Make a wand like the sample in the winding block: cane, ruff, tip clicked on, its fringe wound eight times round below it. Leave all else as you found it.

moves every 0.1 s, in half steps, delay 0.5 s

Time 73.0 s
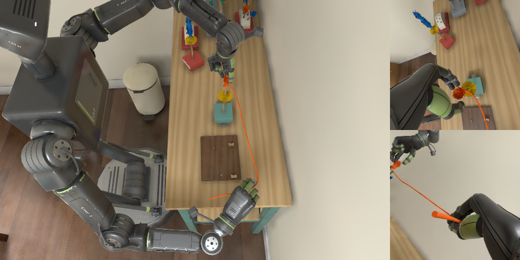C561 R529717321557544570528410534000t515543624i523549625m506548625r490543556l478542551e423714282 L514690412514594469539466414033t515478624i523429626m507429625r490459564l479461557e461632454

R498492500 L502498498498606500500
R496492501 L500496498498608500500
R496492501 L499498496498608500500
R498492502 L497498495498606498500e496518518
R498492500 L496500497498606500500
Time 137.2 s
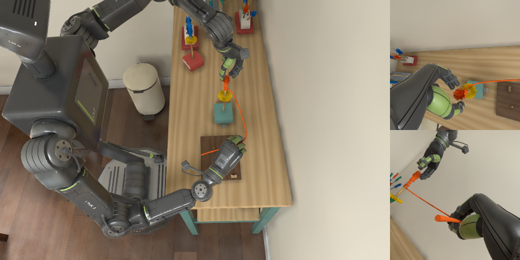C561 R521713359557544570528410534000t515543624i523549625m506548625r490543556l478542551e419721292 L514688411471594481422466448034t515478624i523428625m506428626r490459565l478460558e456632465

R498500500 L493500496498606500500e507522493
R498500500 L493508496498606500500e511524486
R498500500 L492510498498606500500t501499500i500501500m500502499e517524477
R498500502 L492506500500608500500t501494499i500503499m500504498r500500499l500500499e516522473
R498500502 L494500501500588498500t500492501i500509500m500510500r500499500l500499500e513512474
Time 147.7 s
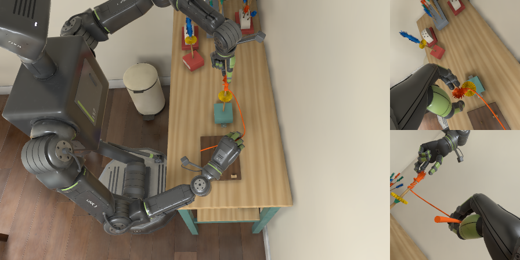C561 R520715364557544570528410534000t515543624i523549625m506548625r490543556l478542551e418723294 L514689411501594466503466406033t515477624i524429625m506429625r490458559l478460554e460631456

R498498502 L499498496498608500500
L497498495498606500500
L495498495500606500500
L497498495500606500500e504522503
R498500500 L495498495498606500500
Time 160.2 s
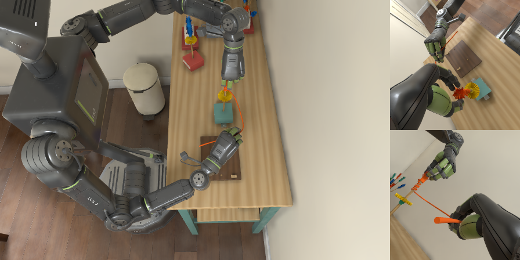C561 R519716369557544570528410534000t515543624i523549625m506548625r490543556l478542551e418724297 L514690411502594534506466594024t516472624i523433625m506433625r490460565l478461559e460645463

R493498513 L499498506500398500500t501487496i499503498m500504497r500500497l501500497
R496498507 L501498504500396500500t502483494i499505497m500507496
L502498502500396500500t502485495i499506498r500500497e490476510
R498496502 L502496502502396500500i499507498m499510496r500500497l501500498
R497496504 L500496502502396500500t501487496l501500498
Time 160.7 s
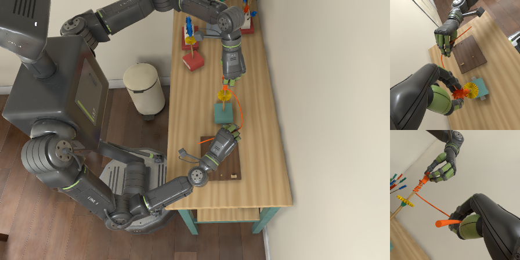C561 R518716372557544570528410534000t515543624i523549625m506548625r490543556l478542551e418724298 L513691413491594533475466591017t515470625i524438626m506438626r490460566l478461560e458644467

R497498504 L497498504500396500500r500500497l500500498e500478492
R497498504 L497498505500396500500r500500497l500500498
R497498504 L497496504502396500500
R497496505 L495498503502396500500r500499497l500499498e512484472
L495498503502396500500
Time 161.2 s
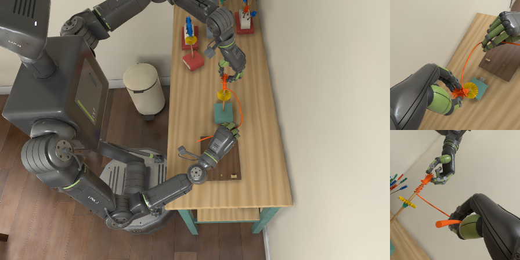C561 R517716374557544570528410534000t515543624i523549625m506548625r490543556l478542551e418724299 L513691413467594511411465529015t516467623i524438625m506436625r490460562l479461556e454638471

R497496504 L495498503500396500500
R497498504 L494498501500398500500t500487496r499499498l500499498e513490466
R497498505 L493498503502398500500
L492496500502396500500
R497496504 L492498498500396500500r500498499
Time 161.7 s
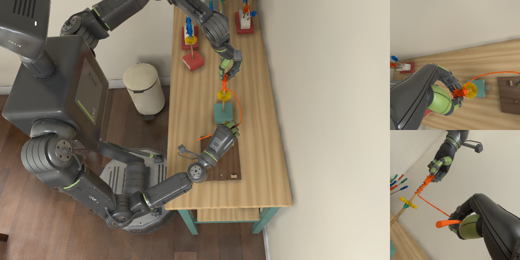C561 R517715376557544570528410534000t515543624i523549625m506548625r490543556l478542551e418724299 L512691414473594479426466442014t515467624i524439624m506436625r490459558l479460553e455633468

R497496504 L494498499500404500500e510498471
L496498501500440500500
L496498499
hold
R498498502 L498498500500500500500
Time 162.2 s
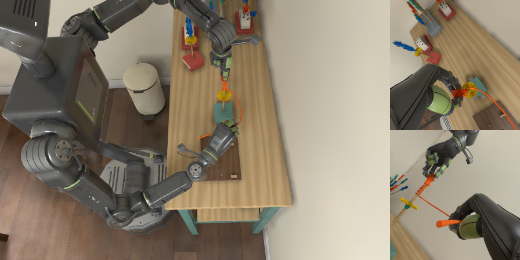C561 R517715376557544570528410534000t515543624i523549625m506548625r490543556l478542551e418725300 L512691413503594466508466406014t515467623i524439624m505436625r490458556l478459551e459632460

hold
hold
R499498496 L500498500498540500500
R502498492 L504498499498578500500e493494513
R502498490 L507498497498590500500
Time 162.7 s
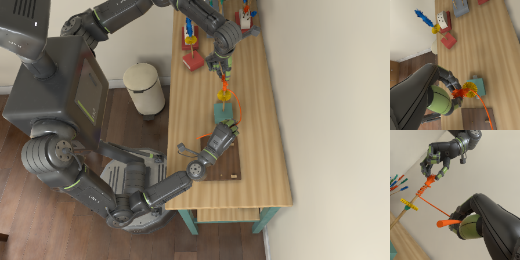C561 R517715377557544570528410534000t515543624i523549625m506548625r490543556l478542551e418725300 L512691413515594469540466415014t515467623i524439624m505436625r490457556l478459551e460631456

R502498490 L505496495500592500500
R502498490 L505498495500592500500
R502498492 L505498495498592500500e491502523
R502498492 L503498495498592500500
R500498490 L503496495498590500500
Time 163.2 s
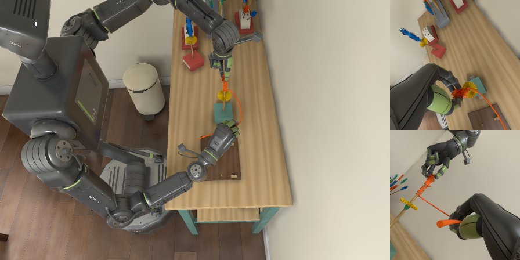C561 R517715376557544570528410534000t515543624i523549625m506548625r490543556l478542551e418725300 L513691413502594466507466406014t515467624i524439624m505436625r490457556l478459551e459631457

R500498490 L504498493498590500500e494512519
R502498488 L504498493498584500500e495510515
R504500478 L501498496500554498500
R505502466e501494484
R505502456
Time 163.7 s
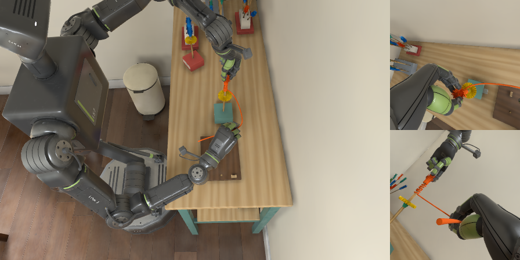C561 R518715374557544570528410534000t515543624i523549625m506548625r490543556l478542551e418724299 L514691412475594477432466435014t515467623i524439624m505436625r490457556l478459551e457631463

R506502452
R506502462
R503500474 Lt500490497i499504499m500508497
R501498486 Lt500497499i500501500m500503499
L496496499t500501500i500499500m500499500
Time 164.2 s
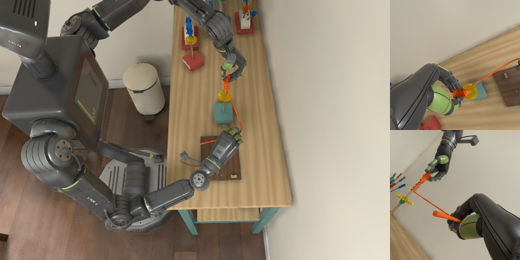C561 R520716367557544570528410534000t515543624i523549625m506548625r490543556l478542551e418724297 L514691412467594491409466475014t515467624i524440624m505437625r490457556l478459551e456633467

L496494499t500503500i500497500m500497500
R498498502 L498492500500508502500t501505500i500495500m500494500
L498488498500542502500t501509500i500491500m500493500r500502504l500500503
L497486495498580500500i500493501m501495500l500501503
L497490495498596500500t500505501i500495501r500502507l501502506e498516510
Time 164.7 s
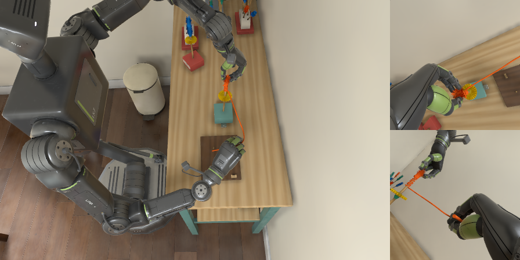C561 R521717360557544570528410534000t515543624i523549625m506548625r490543556l478542551e418723294 L514691412467594491409466475015t514468624i524439625m505437625r490457556l478459551e456633467

L496494497498600500500r500500504l500501504e504518503
R498498500 L495498495498600500500r500500503l500500503
L495500497498600500500r500500502l500500502
R498500500 L495506497500600498500r500500502
L494510499500600498500t500498500i500501500r500501503l501501502e514522480
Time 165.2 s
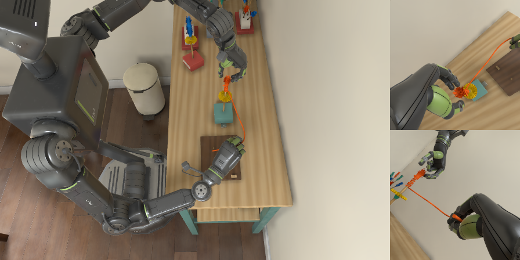C561 R521717360557544570528410534000t515543624i523549625m506548625r490543556l478542551e418723294 L514688411466594505407465513032t515477624i524430625m506429625r490459559l478459553e455635468

L492508498500600500500t500494499i499503499m500502499r500501502e513516476
L492502498498594500500t500495500i500505500m500505500e516516473
L494500501498558500500t500495500i500505500m500510500e512510480
L495498503500520500500t500497500m500506500
L495498503t500496500i500505500m500505500
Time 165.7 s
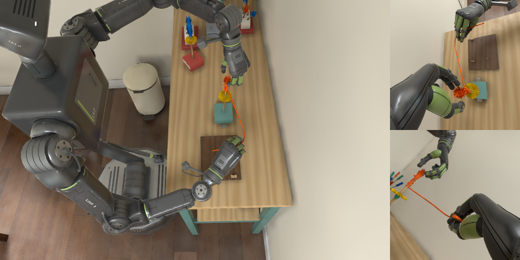C561 R521717360557544570528410534000t515543624i523549625m506548625r490543556l478542551e418723294 L514689411484594530456466583034t515478625i524429625m506429625r490459564l478461558e457641467

L495500503t500496500i500505500m500503500
R494498507 L495500505500488500500t500496500
R491498513 L492500509500472500500t500497499i500501499m500501499
R489498512 L494498509500442500500t501490497i499503499m500504498r500499498l500499498
R492498511 L496498507502412500500t502484495i499505498m500507497r500500497l501500497e485484525
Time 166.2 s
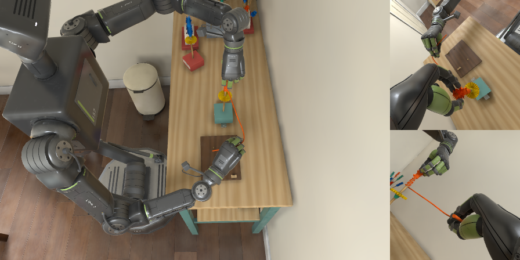C561 R521717360557544570528410534000t515543624i523549625m506548625r490543556l478542551e418723294 L514690411502594534506466594020t515471624i524435625m506437625r490460566l479461559e460644463

R494496509 L499498504502398500500i499506498m500508497l501500497e483478523
R496496507 L502498502500396498500t501484495i499507498m499510496r500500497l501499498
R497498505 L502500502500396498500m499511496r500500497l501500498
R497496505 L501498504502396500500l500500498e493478503
R497496505 L499500506502396502500r500500497l500500498
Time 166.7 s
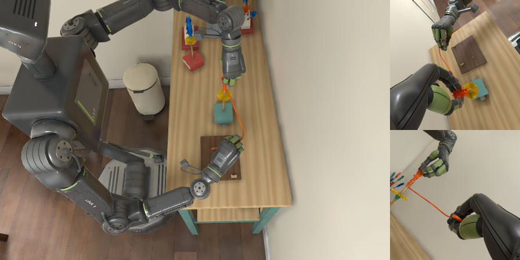C561 R520717362557544570528410534000t515543624i523549625m506548625r490543556l478542551e417723295 L512691413491594533475466591016t515469624i524439625m506437625r490459565l479461558e458644467

R497498505 L499500504500396500500e500476490
R497498505 L497500504500396500500r500499497l500499498
R497496505 L495500503502396500500
R499496506 L495500503502396502500e510484473
R499498506 L495500503500396502500r499499499l500499499
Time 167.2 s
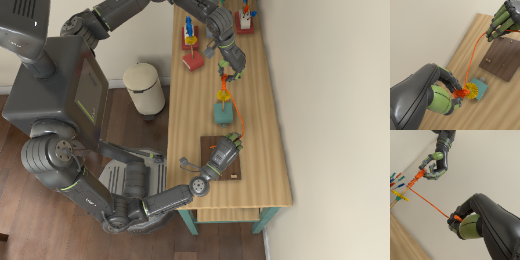C561 R519717364557544570528410534000t515543624i523549625m506548625r490543556l478542551e417724295 L512690413468594511411466529013t515468624i524440625m505438625r490460561l479461554e454638471

R497498505 L493500503500396500500
R497498505 L493500503500396500500e515494466
R497498505 L491500502500396502500r500499499l500499499
R497498505 L492500500500396502500
R497496505 L492500498500396500500e512502470
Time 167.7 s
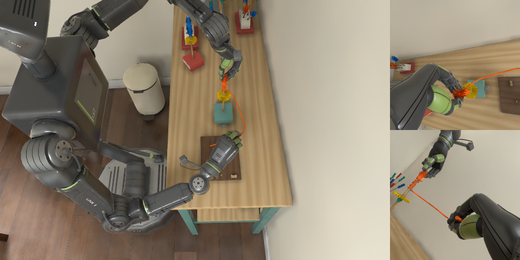C561 R519716366557544570528410534000t515543624i523549625m506548625r490543556l478542551e417724296 L512690413473594479426466442013t515468624i524441625m505438625r490459557l479460552e455632467

R497496505 L493500496500404500500e510498471
L495500497500440500500e508504483
hold
hold
hold
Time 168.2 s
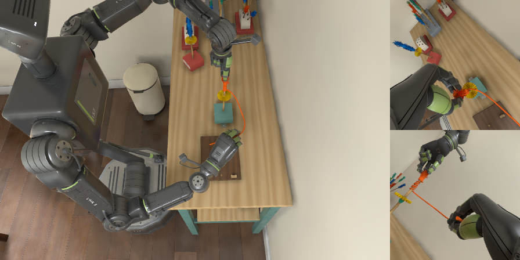C561 R519717367557544570528410534000t515543624i523549625m506548625r490543556l478542551e417724297 L512690414500594466498466406013t515468624i524441625m505438625r490458556l478458551e458631460

R502498490 L505500497498544502500
R506500481 L512500492498582502500
R508500479 L512500492498574500500
R505498485 L507500493498550500500t501488497i499504499m500506498
R502498492 L504498493496526499500t499496499i500502499m500502499e498494500
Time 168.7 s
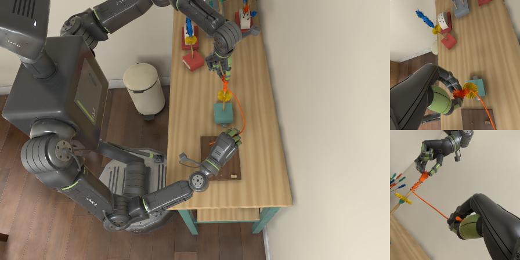C561 R519716368557544570528410534000t515543624i523549625m506548625r490543556l478542551e417724297 L512690414515594470541467415013t515468624i524441625m505438625r490458556l478458551e460631456

Lt498501500i500499500m500499500e498494498
L501496494t498503500i500498500m500496500
L501494496498508498500t499505500i500495500m500494500
L500488498498544498500t499509500i500490500m501490500r500500503l501502502
L500484500500582500500t500507500i500490500r500501504l500501503
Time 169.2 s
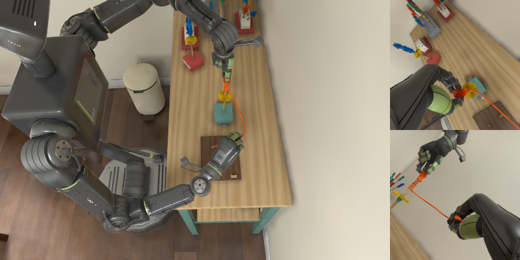C561 R520717364557544570528410534000t515543624i523549625m506548625r490543556l478542551e418723296 L514690412497594467495467406014t517468624i524440625m505439625r490458556l478458551e459632457

L502488500500600500500t500504500i500494500m501496500r500500505l501502506
L502494498498602500500r500500504l500501503e490506529
L501498496498602500500r500500504l501502503
L501498496498604500500l501501503
L499500496500604500500r500500502e494516519
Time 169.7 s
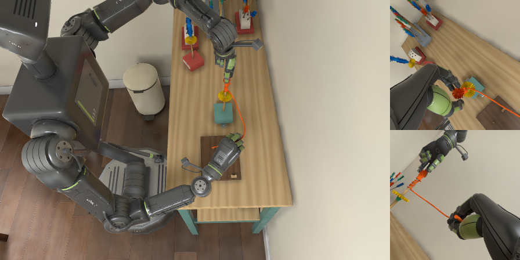C561 R520717363557544570528410534000t515543624i523549625m506548625r490543556l478542551e418723296 L514689411490594467472466410029t515476625i524432625m505431625r490458558l478459552e459630458

L497498495500602500500r500500502l500500502
R498496500 L495496493498602500500r500501501
L497498495498602500500r500501501l500500501
L496498497500602500500r500501501e507522497
L495500497500602500500
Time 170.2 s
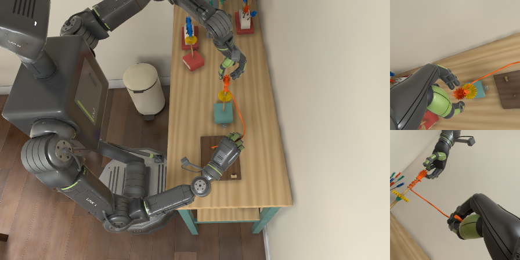C561 R520717364557544570528410534000t515543624i523549625m506548625r490543556l478542551e418723296 L514688412467594490410465473034t515478624i524428625m506428625r490458564l479461558e456633466

L493506494498604500500
L493512496498604500500t500497500i500503500m500503500e514524480
L492508500498602498500t501495499i500501500m500502500e515514477
L492500500498596498500t500495500i500503500m500504500
L494498501500560500500t500496500i500510500m500504500
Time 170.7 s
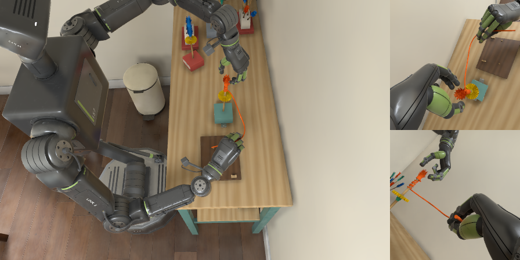C561 R520717364557544570528410534000t515543624i523549625m506548625r490543556l478542551e418723296 L514688411473594522427465559034t515478624i524428625m506428625r490459566l479461560e456639468

L496500501t500497500m500504500
L495500503500502500500t500496500i500504500m500505500
R498498502 L495500503t500496500i500502500m500505500
R492496509 L495500505500488500500t500501500i500499500m500505500
R488496518 L493500507500472500500t500498499i499503499m500500499
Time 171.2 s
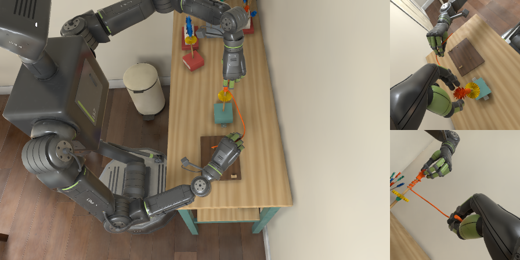C561 R520717364557544570528410534000t515543624i523549625m506548625r490543556l478542551e418724296 L514690411501594534502466594027t515473624i524431625m506432625r490460566l479461560e459644464

R489496522e500498502 L494498509502442500500t501494498i499504499m500500499r500500497l500500498
R492496519 L496498507502412498500t501491498i499504499m500501499l501500497
R494496511 L499498504500398498500t501494499m500501500r500500497e485480523
R494498507 L501498504500396500500t501493498i499505499m500502499r500500497l501499497
R497498505 L502498502500396500500t502492498m500503499r500500497
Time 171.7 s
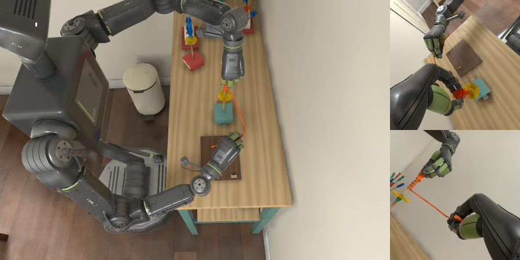C561 R520716365557544570528410534000t515543624i523549625m506548625r490543556l478542551e418724296 L513691412499594534500466594018t515471624i524438625m506439625r490460566l479461560e459645464

L502498502500396500500t502490497i499506498m500504498l500500498e493476503
R497498504 L501498504502396500500t502489497i499507498r500500497l500500498
R497496504 L499498506502396500500t501490498i499506498l500500498
R497496504 L497498504500396500500t501492498m500503499r500499497l500499498
R497496504 L495498503500396500500l500499498e506480481
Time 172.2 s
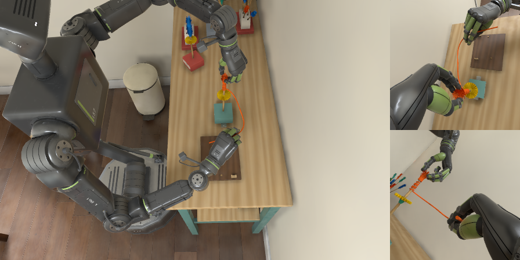C561 R518716369557544570528410534000t515543624i523549625m506548625r490543556l478542551e417724296 L512691413474594523429465561016t515469624i524438625m506438625r490460562l479461556e455641471

R497498505 L495498503502396500500
R497498505 L495498503502398500500t502490497i499507498m500504499r499499499l500499499
R497498504 L495498503500398500500e512490470
R497496504 L493498503500396500500t502488497i499507498m500505499r500499499l500499499
R497496505 L493498503502396500500t501490497m500504498r500499499
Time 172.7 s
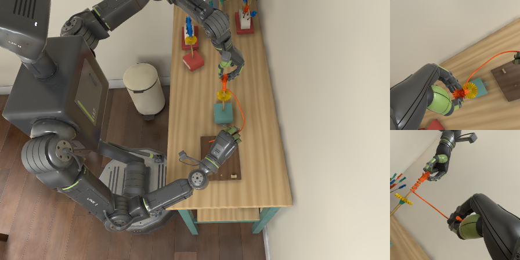C561 R518716369557544570528410534000t515543624i523549625m506548625r490543556l478542551e418724297 L512691413466594494408466484015t515469624i524439625m506438624r490459558l479460553e454635470

R497498505 L492500500502396500500t501489497e515500464
R497498504 L492500498500396500500t501487496i499507498m500505498e513500468
R497498504 L494498499500404500500t502485496i499508498
L496498499500440500500t503484495m499506498
Li498509497m499507497
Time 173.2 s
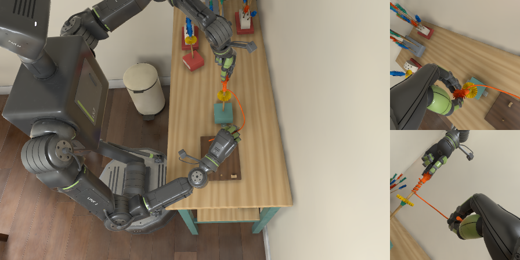C561 R518716371557544570528410534000t515543624i523549625m506548625r490543556l478542551e418724297 L512691414486594468462466414015t515469624i524439625m506439624r490458557l478459551e457631463

Lt502490497i498506498m500505498
hold
R498498498 L498500500500508500500
R502498488 L505500497500546500500
R507500477 L509500494498582500500
